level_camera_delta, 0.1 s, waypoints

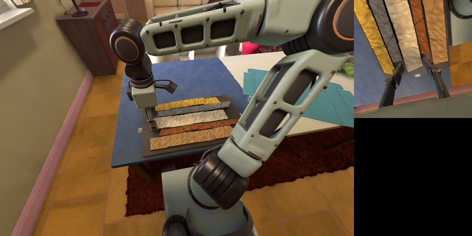R -94 387 276, 0 100 0, 18 0 -98, 63. Base. Camera 1252, 0 81 59, 100 0 0

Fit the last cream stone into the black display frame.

R500439509500501501527 B500499500
